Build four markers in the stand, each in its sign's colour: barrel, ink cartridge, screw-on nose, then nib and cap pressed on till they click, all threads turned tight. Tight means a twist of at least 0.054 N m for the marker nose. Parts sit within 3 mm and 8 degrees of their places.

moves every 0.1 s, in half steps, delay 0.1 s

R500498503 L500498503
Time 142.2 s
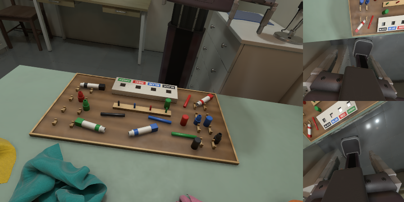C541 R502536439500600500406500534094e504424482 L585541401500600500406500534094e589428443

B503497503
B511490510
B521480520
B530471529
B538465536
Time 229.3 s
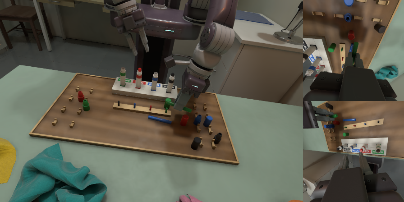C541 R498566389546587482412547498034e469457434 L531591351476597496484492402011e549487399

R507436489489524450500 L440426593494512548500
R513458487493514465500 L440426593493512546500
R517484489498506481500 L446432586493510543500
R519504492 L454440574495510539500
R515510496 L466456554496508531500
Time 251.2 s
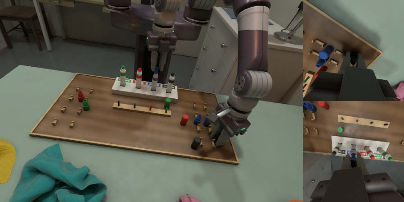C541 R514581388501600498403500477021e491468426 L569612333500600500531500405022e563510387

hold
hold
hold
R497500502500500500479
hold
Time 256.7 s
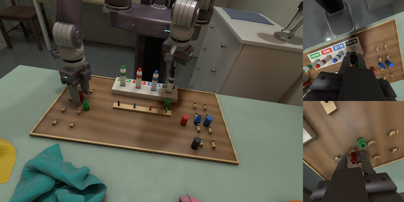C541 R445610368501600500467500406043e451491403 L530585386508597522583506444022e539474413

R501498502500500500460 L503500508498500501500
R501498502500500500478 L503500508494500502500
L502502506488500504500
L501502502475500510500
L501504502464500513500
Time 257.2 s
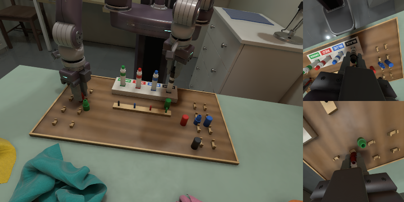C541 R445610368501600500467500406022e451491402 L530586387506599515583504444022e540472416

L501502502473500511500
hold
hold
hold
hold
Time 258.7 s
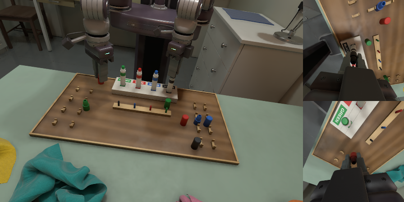C541 R466589374500600499577500436022e464474413 L530586387500600499438500422022e542469422

R548482516502424499500 L501504502502616499500
R531488511502452499500 L502504503502616499500
R515494506499476498500 L502504503502616499500
L502504503500616497500
L502504503500616497500
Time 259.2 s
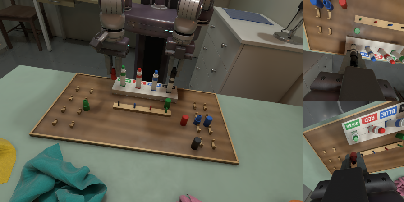C541 R475586377500600500599500483022e470471417 L530586387499600499402500519022e543469421

L501504502500616497500
L503504500500616497500
L504504502500616497500
L501504502500616497500
L501504502499616498500
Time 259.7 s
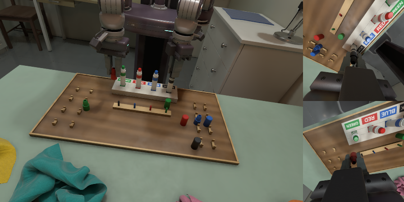C541 R475586377500600500599500483022e470471417 L530586387499600500472500596022e543469421

L501504502499616498500
L501504502499616498500
L501504502499616498500
L501504502499616498500
L501504502499616498500
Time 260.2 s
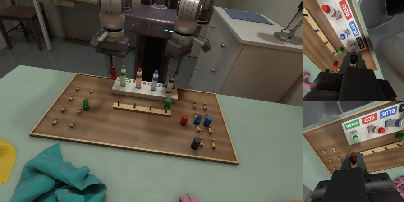C541 R475586377500600500599500483022e470471417 L530586387500600500573500569022e542469421

L501504502499612498500
L501504502500594500500
L501504502500570500500
L501504502500538500500
L501504502499514498500
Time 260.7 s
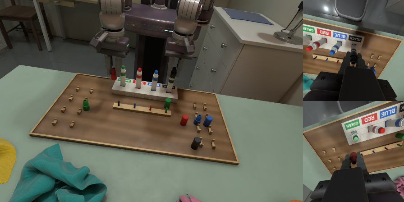C541 R475586377500600500599500483022e470471417 L530586387500600500600500492022e542469421

hold
hold
L501504502500502500510
L501504502500498500500
L501500502500472500500
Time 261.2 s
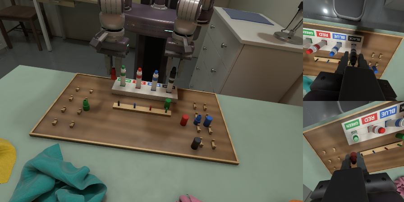C541 R475586377500600500599500483022e470471417 L530587387500600500599500489032e542469421

L501498502500440500500
L501498502499414498500
L500500503499398498500
L500500503500394500500
L501500502500394500500
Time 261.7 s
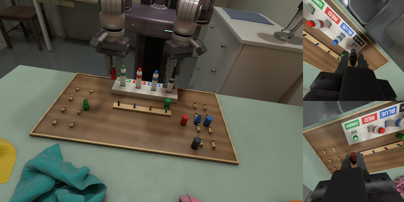C541 R475586377500600500599500483022e470471417 L530587387500600500583500556032e542469421

L501500502500392500500
L500500503500392500500
L500500503500392500500
L501500502500392500500
L501500502500394500500
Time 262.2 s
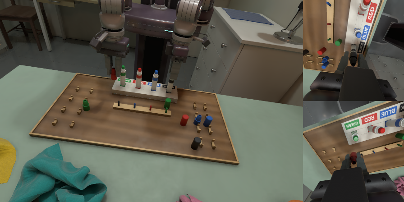C541 R475586377500600500599500483022e470471417 L531588387500600500494500600032e542469420

L498498501500394500500
L498498501500392500500
L501498502500392500500
L501498502500392500500
L500498503500392500500
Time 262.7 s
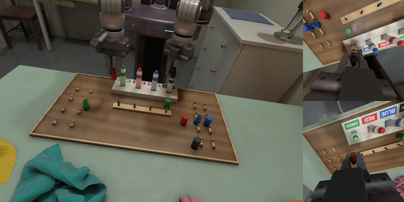C541 R475586377500600500599500483022e470471417 L531588387500600500412500547032e542469420

L500498503500394500500
L500500503498394501500
L501500502498392501500
L501498502500392500500
L498498501500394500500
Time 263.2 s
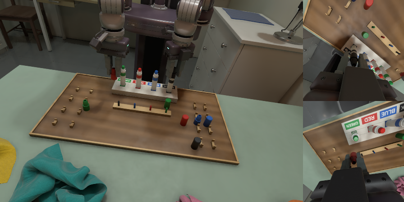C541 R475586377500600500599500483022e470471417 L531588387500600500414500449032e542469420

L498498501500396500500
L500498503500412500500
L501498502500436500485
L501498502500464500500
L500500503500490500500
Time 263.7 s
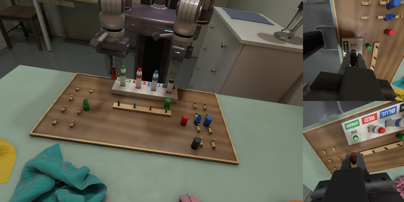C541 R475586377500600500599500483022e470471417 L531588387500600500476501403022e542469420

L500500503498530501500
L500500503498568501500
L501500502500594500490
L500500500500610500500
L500500503500616500500
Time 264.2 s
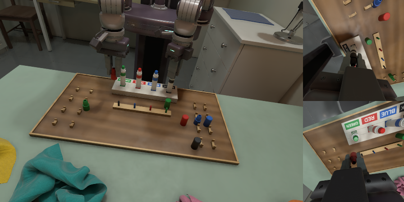C541 R475586377500600500599500483022e470471417 L531588387500600500430500428022e542469420

L500500503499616498500
L500500503499616498500
L501500502502616499500
L501500502502616499500
L502500503502616499500
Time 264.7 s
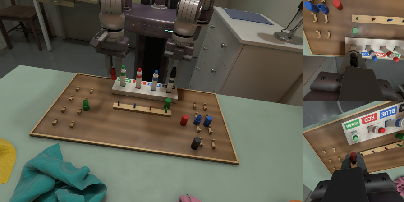C541 R475586377500600500599500483022e470471417 L530588387500600500405500531022e542469420

L502500503499616498500
L502500503499616498500
L501500502500618497500
L501500502500618497500
L501500502500616500500
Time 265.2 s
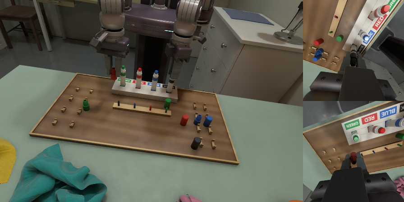C541 R475586377500600500599500483022e470471417 L530588387500600500486500599022e542469420

L501500502500616500500
L501500502499616498500
L501500502499616498500
L501500502499616498500
L501500502500612500500
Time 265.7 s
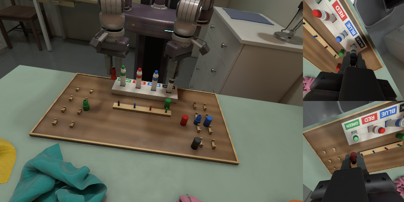C541 R475586377500600500599500483022e470471417 L530588387500600500582500557022e542469420

L501500502500594500500
L501500502499570498500
L501500502499540498500
hold
hold
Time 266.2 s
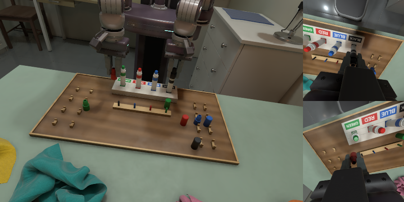C541 R475586377500600500599500483022e470471417 L530588387500600500600500495022e542469420

hold
L501500502500502500510
L501500502500498500500
L501500502500468497500
L501498502499434498500
L500498503500406500500
